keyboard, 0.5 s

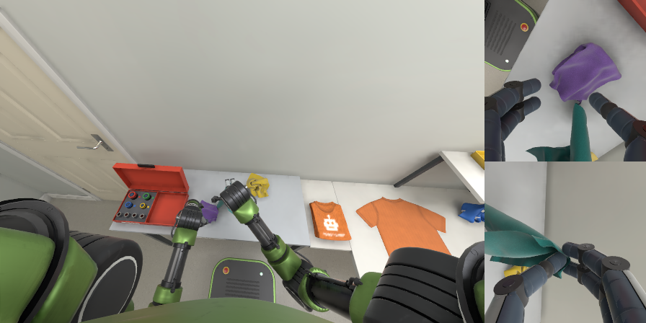R -55 660 353, -19 57 80, -12 -82 55, 0, tips 0 -8 145, 12 5 147, -12 2 146. L -204 816 263, 8 99 11, -45 -6 89, 55, tips 0 36 146, 12 -35 146, -12 -35 146. Base. Camera 941, 0 81 59, 100 0 0

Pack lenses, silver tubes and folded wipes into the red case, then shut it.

L> d37 r4 s14 i8 q13 l6
